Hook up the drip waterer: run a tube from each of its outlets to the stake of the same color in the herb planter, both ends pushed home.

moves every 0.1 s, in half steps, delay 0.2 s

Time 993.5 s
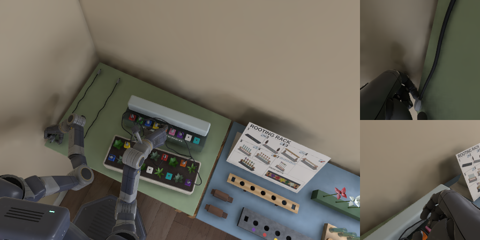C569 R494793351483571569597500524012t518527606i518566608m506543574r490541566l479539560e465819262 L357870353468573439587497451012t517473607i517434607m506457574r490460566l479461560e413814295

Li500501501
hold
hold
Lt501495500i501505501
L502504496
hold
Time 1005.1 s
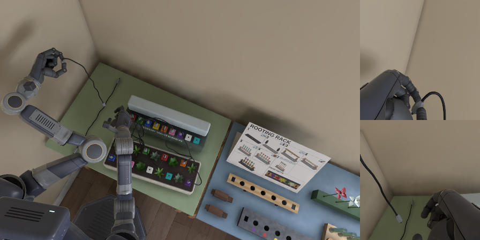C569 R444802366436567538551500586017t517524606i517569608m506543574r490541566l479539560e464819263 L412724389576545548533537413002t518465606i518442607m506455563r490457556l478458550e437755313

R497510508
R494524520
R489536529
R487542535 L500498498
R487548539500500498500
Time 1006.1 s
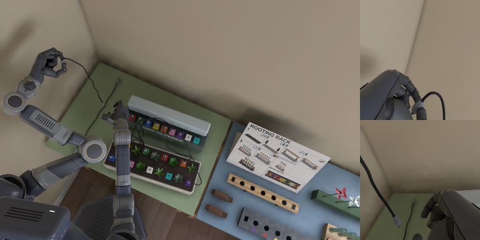C569 R439818381437568537550499586017t517524606i517569608m506543574r490541566l479539560e463817266 L412724389576545548533537413002t518465606i518442607m506455563r490457556l478458550e437755313

R487502507
hold
hold
hold
R490498503
R477498508
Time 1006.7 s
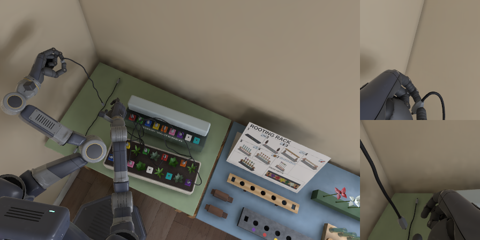C569 R436820384437568537550499586017t517524606i517569608m506543574r490541566l479539560e461815269 L412724389576545548533537413002t518465606i518442607m506455563r490457556l478458550e437755313

R473496510
R475498510498500500500 Lt500493497
R477498512
R477498510
R486498505
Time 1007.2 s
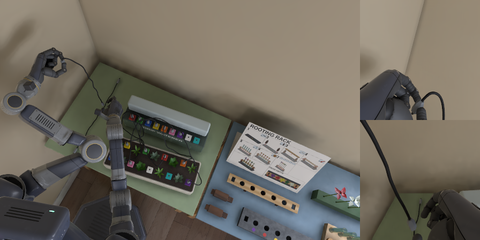C569 R430820387437568537550500586017t517524606i517569608m506543574r490541566l479539560e459813271 L412724389576545548533537413002t518465606i518442607m506455563r490457556l478458550e437755313

hold
hold
hold
hold
hold
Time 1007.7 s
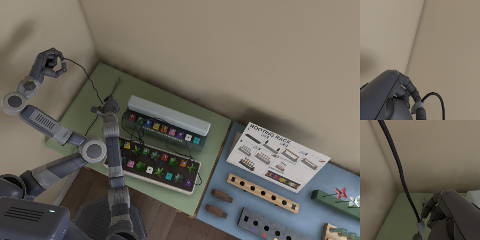C569 R427820388437569537550500586017t517524606i517569608m506543574r490541566l479539560e458811273 L412724389576545548533537413002t518465606i518442607m506455563r490457556l478458550e437755313

hold
R500500498502500502500t500502500i500498500
R500502498t501505500i501495500
R500502498
Ri500495500
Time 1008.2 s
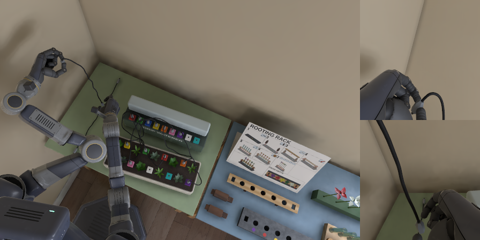C569 R427820388437568537550500586017t517525606i517569608m506543574r490541566l479539560e458811272 L412724389576545548533537413002t518465606i518442607m506455563r490457556l478458550e437755313

Rt500502500i500495500
Ri500495500
Rt500502500i501495500
Rt500503500i501495500
Rt500504500i501495500
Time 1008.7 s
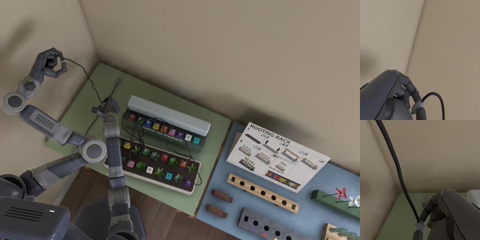C569 R427820389436568537550500586007t518530607i518560608m506543574r490541566l479539560e458811272 L412724389576545548533537413002t518465606i518442607m506455563r490457556l478458550e437755313

Rt500501499i500498499
Rt501507496i501493495m500500498r500500498l500500498
Rt502514492i503487491m500500497r500500497l501500497
Rt502516491i503486490m500500497
Ri503485492m500500497r500500497l501501497
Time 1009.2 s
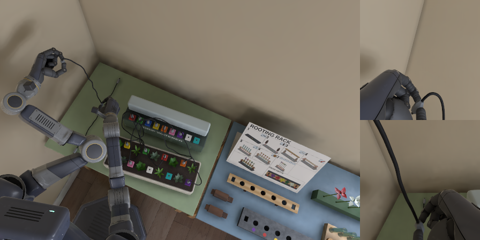C569 R427820389436568537550500586003t518532606i518557608m506543573r490541565l478539559e458811272 L412724389576545548533537413002t518465606i518442607m506455563r490457556l478458550e437755313

Rt500511495i502489495m500500497r500500497
Rt499507497i501492497m500500497l500500498
Rm500500497r500500497l500500498
Rt500508496m500500497l500500498
Rm500500497r500501497l500501498
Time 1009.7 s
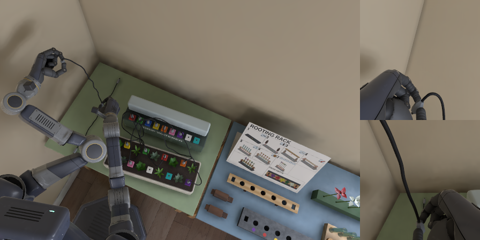C569 R427820389436568537550500586002t518533607i518557608m507544569r490541561l479540555e458811272 L412724389576545548533537413002t518465606i518442607m506455563r490457556l478458550e437755313

R509498493500502500500
R523496486500506500500i502492495m500500497r500501498l500501498
R538496477500510500500
R551492470500514500500
R563492463500516500500t500508495m500501499r500501499l500501499 L505504492
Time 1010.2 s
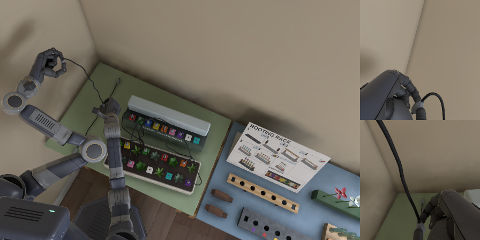C569 R429820387437568538552500585002t518533607i518557608m507544565r490541558l478541552e459813271 L412724389576545548533537413002t518465606i518442607m506455563r490457556l478458550e437755313

R574492460500520500500t501509495i501491495 L513518487498500498500
R580492455498522500500t501511494i502489493r500501499 L523532484496498498500
R586492451498522500500t501513493i502487492m500501500 L532542481496498498500
R591490450498524500500t501514492i501486491 L536552475494498497500
R590490452498524498500t502515491i498485490 L541562471492500495500
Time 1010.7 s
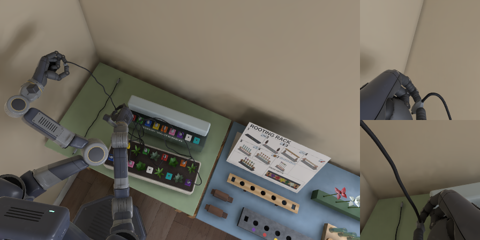C569 R447818378445568548566500575002t518533607i520557608m507544563r490542556l478542551e462819262 L415728387576545547533535413002t518465606i518442607m506455563r490457556l478458550e439759310

R586490451500524498500t503517490i502482488 L545570468493500493500e522556426
R588492451500524500500 L549574466493498493500e518560413
R588492451498524500500 L551576464490498495500e510562409
R588490451498524500500t502514492i502486491m500500499 L551578466490498495500e500562406
R586490451500524498500t502509495i502490494r499501499 L551580466490498495500e490560403
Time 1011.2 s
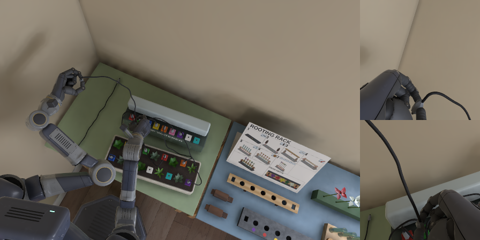C569 R473816366457569559581501558002t517534607i519557609m507545563r490543556l478542551e466824253 L426746380578544545536528411002t518465606i518442607m506455563r490457556l478458550e445774292

R586492451500524498500t502508496i501491495 L551580466490498495500e482556402
R586490453498524500500 L549578466491498493500e476550404
R588490453498526500500 L549578466493498493500e470542407
R586490453500526500500 L551578466492498495500
R586492453500524500500 L551578466490498495500
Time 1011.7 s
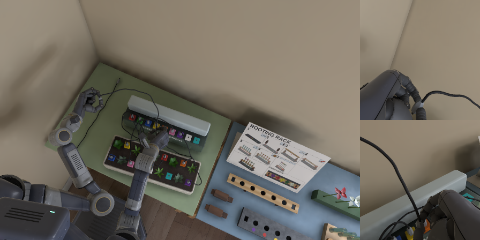C569 R498814353472570566592501538003t518533607i519557608m507545562r489543555l478542551e468825248 L441768371579544543539518410002t518465606i518442607m506455563r490457556l478458550e442790265

R586490453498524498500 L549578466490498495500
R586490453498524498500 L549578466490498495500
R586492453498524500500 L547574468490498495500
R586494455500524500500 L545570472492498495500
R570510474500520498500 L538562473492498495500
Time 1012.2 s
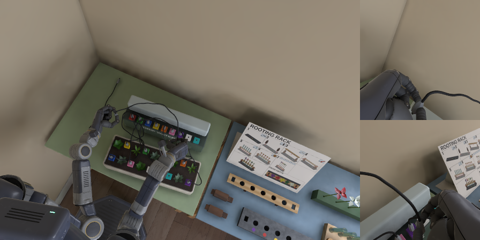C569 R525811339490570570599501514003t519533607i518557608m507545562r489543555l478542551e471825248 L456792361581543541542508409002t518465606i518442607m506455563r490457556l478458550e431796240

R540538501500512498500 L534552477494498496500
R516556521500506500500t500508495i502492495m500500501 L528544480494500496500
R502556528 L521536484
R496546526 L513524489498500500500
R496536520 L504510494498500500500
